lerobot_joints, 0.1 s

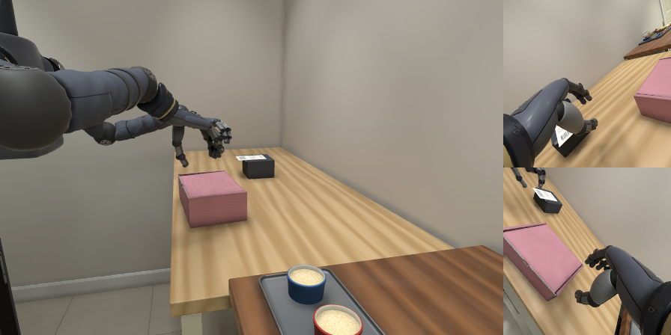R joints 74 59 -77 134 46 -66 57, 478 -137 188, 16 7 -98, 90 39 18, 62, tips 15 11 123, 21 88 125, 6 87 126, -12 89 122, -27 90 109. L joints 22 47 -14 99 85 -43 -24, 599 250 151, 35 -44 -83, -72 44 -53, 40, tips 15 -19 125, 24 -74 126, 6 -74 125, -10 -40 66, -22 -39 60. Torso joints 720. Base. Camera 404 -914 357, 25 94 -25, 96 -26 0
{"right_j1.pos": 74.4, "right_j2.pos": 58.7, "right_j3.pos": -76.7, "right_j4.pos": 133.6, "right_j5.pos": 46.0, "right_j6.pos": -66.2, "right_j7.pos": 56.8, "right_grip.pos": 65, "right_thumb_x.pos": 15.3, "right_thumb_y.pos": 10.6, "right_thumb_z.pos": 122.9, "right_index_x.pos": 21.1, "right_index_y.pos": 88.1, "right_index_z.pos": 125.3, "right_middle_x.pos": 5.9, "right_middle_y.pos": 87.2, "right_middle_z.pos": 126.1, "right_ring_x.pos": -12.3, "right_ring_y.pos": 88.7, "right_ring_z.pos": 121.6, "right_little_x.pos": -27.5, "right_little_y.pos": 90.3, "right_little_z.pos": 108.8, "left_j1.pos": 21.9, "left_j2.pos": 47.4, "left_j3.pos": -14.2, "left_j4.pos": 98.9, "left_j5.pos": 85.4, "left_j6.pos": -43.5, "left_j7.pos": -24.0, "left_grip.pos": 41, "left_thumb_x.pos": 14.7, "left_thumb_y.pos": -19.3, "left_thumb_z.pos": 124.5, "left_index_x.pos": 23.7, "left_index_y.pos": -73.8, "left_index_z.pos": 125.5, "left_middle_x.pos": 6.2, "left_middle_y.pos": -74.2, "left_middle_z.pos": 125.2, "left_ring_x.pos": -9.9, "left_ring_y.pos": -39.9, "left_ring_z.pos": 66.2, "left_little_x.pos": -21.5, "left_little_y.pos": -39.1, "left_little_z.pos": 59.7, "t1.pos": 719.9, "forward.pos": 0.0, "left.pos": 0.0, "turn_left.pos": 0.0}

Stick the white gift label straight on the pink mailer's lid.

{"right_j1.pos": 74.6, "right_j2.pos": 58.7, "right_j3.pos": -76.6, "right_j4.pos": 133.7, "right_j5.pos": 46.2, "right_j6.pos": -66.3, "right_j7.pos": 56.8, "right_grip.pos": 65, "right_thumb_x.pos": 15.1, "right_thumb_y.pos": 10.5, "right_thumb_z.pos": 123.2, "right_index_x.pos": 20.9, "right_index_y.pos": 88.5, "right_index_z.pos": 125.3, "right_middle_x.pos": 5.9, "right_middle_y.pos": 87.2, "right_middle_z.pos": 126.1, "right_ring_x.pos": -12.4, "right_ring_y.pos": 88.9, "right_ring_z.pos": 121.8, "right_little_x.pos": -27.4, "right_little_y.pos": 90.3, "right_little_z.pos": 108.9, "left_j1.pos": 15.8, "left_j2.pos": 49.1, "left_j3.pos": -9.1, "left_j4.pos": 99.7, "left_j5.pos": 87.2, "left_j6.pos": -38.5, "left_j7.pos": -20.5, "left_grip.pos": 42, "left_thumb_x.pos": 14.8, "left_thumb_y.pos": -19.2, "left_thumb_z.pos": 124.5, "left_index_x.pos": 23.7, "left_index_y.pos": -73.9, "left_index_z.pos": 125.6, "left_middle_x.pos": 6.1, "left_middle_y.pos": -74.0, "left_middle_z.pos": 125.4, "left_ring_x.pos": -10.0, "left_ring_y.pos": -40.1, "left_ring_z.pos": 65.5, "left_little_x.pos": -21.4, "left_little_y.pos": -39.1, "left_little_z.pos": 59.7, "t1.pos": 718.9, "forward.pos": 0.0, "left.pos": 0.0, "turn_left.pos": 0.0}
